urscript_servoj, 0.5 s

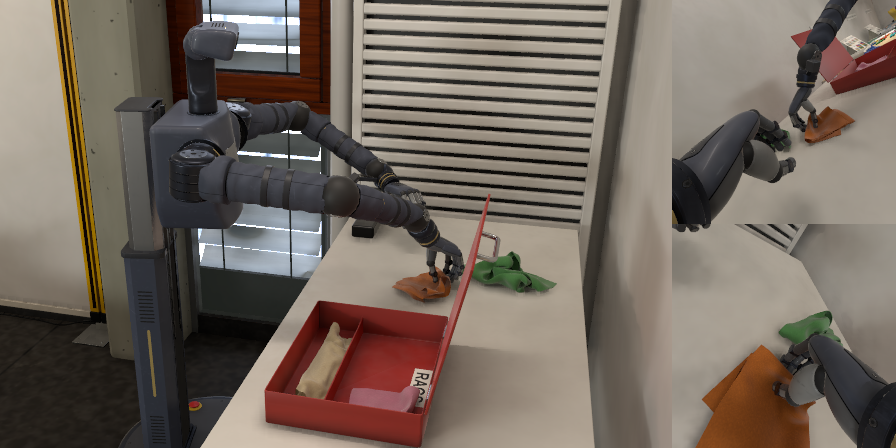R joints 87 9 -116 64 75 -31 37, 659 28 826, 0 0 -100, 83 55 0, 16, tips 15 31 124, 21 63 125, 4 62 125, -13 62 122, -28 64 109. L joints 75 64 -101 90 3 29 75, 572 218 903, 25 -53 -81, -50 64 -58, 18, tips 15 -30 124, 21 -63 126, 4 -63 125, -12 -64 122, -28 -66 109. Torso joints 680. Base. Camera 482 -1882 1747, -5 92 -38, 100 6 0
servoj([1.5106, 0.1553, -2.0290, 1.1200, 1.3073, -0.5482, 0.6517]) # right
rq_move(212) # right
set_thumb([0.015, 0.031, 0.124]) # right
set_index([0.021, 0.063, 0.125]) # right
set_middle([0.004, 0.062, 0.125]) # right
set_ring([-0.013, 0.062, 0.122]) # right
set_little([-0.028, 0.064, 0.109]) # right
servoj([1.3015, 1.1121, -1.7707, 1.5649, 0.0532, 0.5031, 1.3110]) # left
rq_move(208) # left
set_thumb([0.015, -0.030, 0.124]) # left
set_index([0.021, -0.063, 0.126]) # left
set_middle([0.004, -0.063, 0.125]) # left
set_ring([-0.012, -0.064, 0.122]) # left
set_little([-0.028, -0.066, 0.109]) # left
set_torso([0.680])
set_base([0.000, 0.000, 0.0000])

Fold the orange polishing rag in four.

servoj([1.5164, 0.1432, -2.0454, 1.1048, 1.3308, -0.5374, 0.6433]) # right
rq_move(213) # right
set_thumb([0.015, 0.031, 0.125]) # right
set_index([0.021, 0.062, 0.125]) # right
servoj([1.2937, 1.1098, -1.7671, 1.5610, 0.0566, 0.5044, 1.3038]) # left
set_torso([0.682])
set_base([0.000, 0.000, 0.0002])
